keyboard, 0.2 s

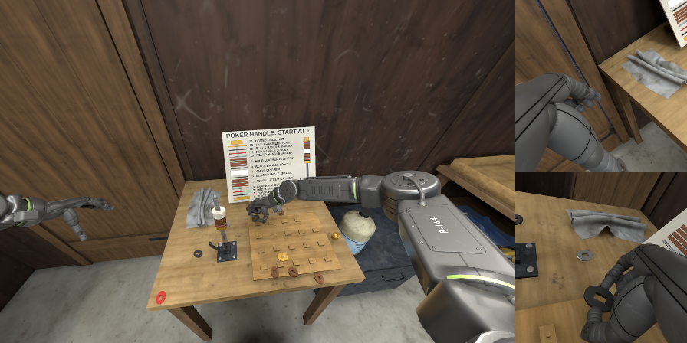R -8 563 405, -21 94 -28, -83 -2 56, 12, tips 14 21 91, 14 55 92, 6 37 55, -8 34 50, -18 33 45. L -457 419 295, 34 94 -2, -5 0 -100, 81, tips 13 10 103, 18 -89 104, 3 -90 105, -11 -90 102, -24 -88 86. Base. Camera 620, 0 62 78, 100 0 0

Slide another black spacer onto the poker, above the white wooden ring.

R> a8 r37 s14 e8 x12 thumb 0 1 -1 index 1 0 0 ring 0 1 -1 little 0 1 0
